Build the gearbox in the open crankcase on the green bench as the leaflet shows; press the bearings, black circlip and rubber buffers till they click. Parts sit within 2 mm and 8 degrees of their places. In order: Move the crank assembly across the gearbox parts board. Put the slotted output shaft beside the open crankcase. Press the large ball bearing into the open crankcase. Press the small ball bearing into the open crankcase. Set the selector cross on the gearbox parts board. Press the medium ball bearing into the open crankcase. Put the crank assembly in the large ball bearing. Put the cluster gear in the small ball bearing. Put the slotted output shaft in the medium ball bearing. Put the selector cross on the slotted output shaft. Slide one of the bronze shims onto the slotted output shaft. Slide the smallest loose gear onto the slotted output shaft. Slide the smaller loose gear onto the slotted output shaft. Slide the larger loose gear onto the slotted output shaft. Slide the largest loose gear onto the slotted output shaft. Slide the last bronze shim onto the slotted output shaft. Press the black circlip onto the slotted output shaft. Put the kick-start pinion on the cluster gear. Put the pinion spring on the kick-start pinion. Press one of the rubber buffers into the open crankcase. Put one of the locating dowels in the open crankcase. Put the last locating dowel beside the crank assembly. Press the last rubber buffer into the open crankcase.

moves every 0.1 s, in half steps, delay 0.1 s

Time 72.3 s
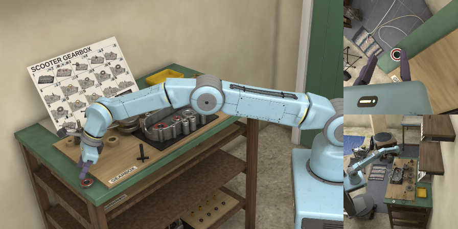C530 R410696519454588486473501596055e514638520

R511506511503506492500
R509504511503506494500
R507504507501504494500
R504504504502502496500
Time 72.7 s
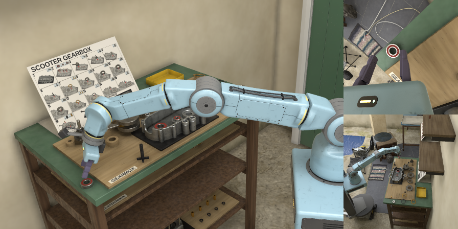C530 R412698521459591490478500597055e514639519

R502500502502502498500
hold
R500500500
hold
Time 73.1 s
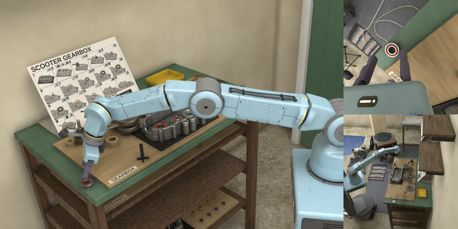C530 R413698521460591491479500598055e514640519

hold
R500516498
R500532498
R500544496
R499542494
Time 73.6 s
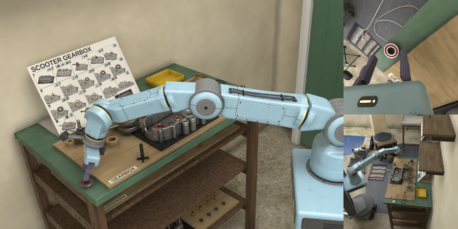C530 R413701521460591492479500598055e513641519

R499534490
R499520488
hold
R500502498
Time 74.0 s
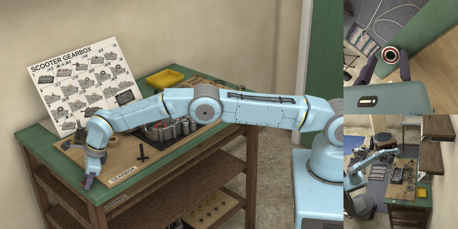C530 R413708519460591491478500598055e513644518

R500500500498500500500
R500500500498500500478
hold
hold
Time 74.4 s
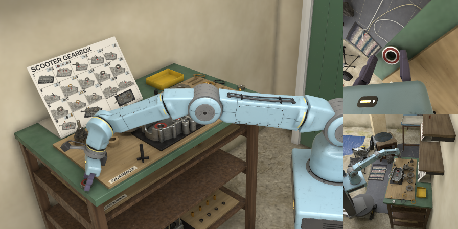C530 R413709519460591491478501598054e513644518

hold
hold
hold
R500498502
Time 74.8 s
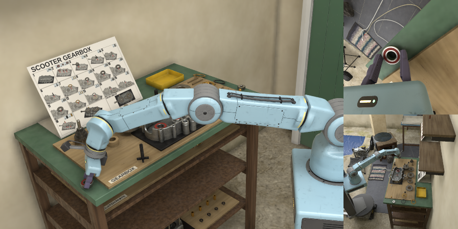C530 R413709519460591491478501598041e513644518

R504484504
R511466511
R526448528
R544440544e531404533
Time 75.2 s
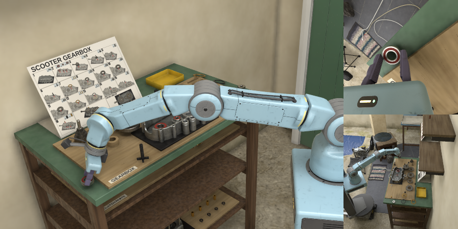C530 R413706520460591491478500598041e514640519

R555434555
R559430561
R564436565502500498500
R568444568
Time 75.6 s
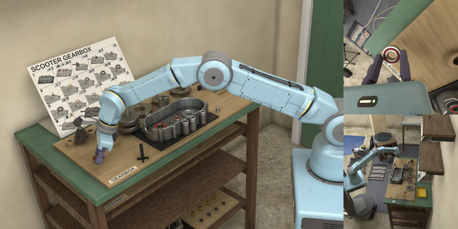C530 R425691532460591491478500598041e522619526

R571454576
R573464578
R575478578
R577486582e555458553
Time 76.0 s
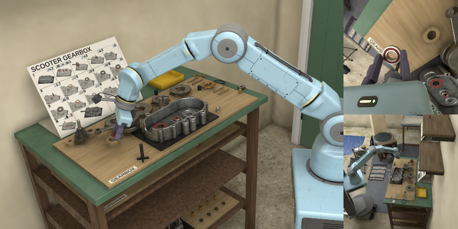C530 R440681548460591491479500598041e534603535

R577494584e555466555
R577498582e553472552
R577500580e550476548
R577504582e550480548
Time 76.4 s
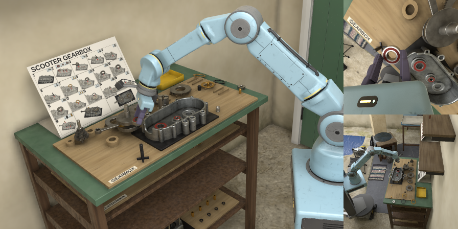C530 R457679565460591491479500598041e547595546

R577510582e546486548
R577516582e546492548
R575522580502500498500e542498551
R573530578e539506553
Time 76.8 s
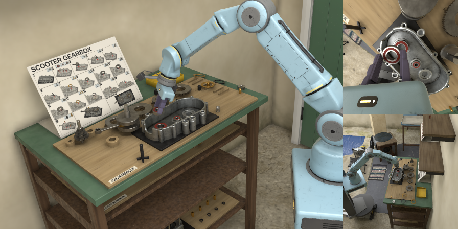C530 R475681583460591491479500598041e557591557

R571540576e537512553
R571546574
R562544567
R553540556
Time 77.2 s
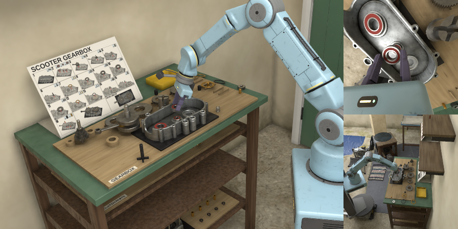C530 R491689600461592491479500598041e566594569

R539532539
R524520524
R511508513
hold
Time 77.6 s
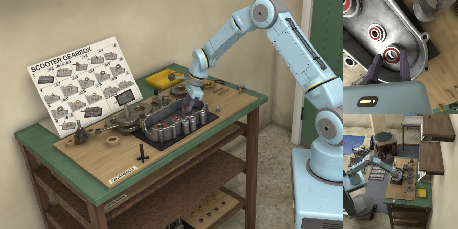C530 R500696609461592491478500598041e570597576

R500500500
hold
hold
R500504498
R502508498
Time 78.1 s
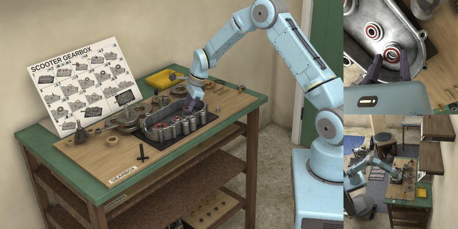C530 R500697610461592491479500598041e570597576

R502510498
R500510500
R500512500
R500512500
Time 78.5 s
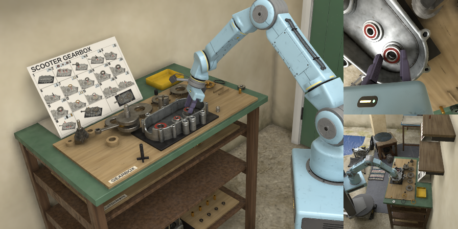C530 R500699610461592491479500598041e570598577

R500510500
R500510500
R500512500
R500516500
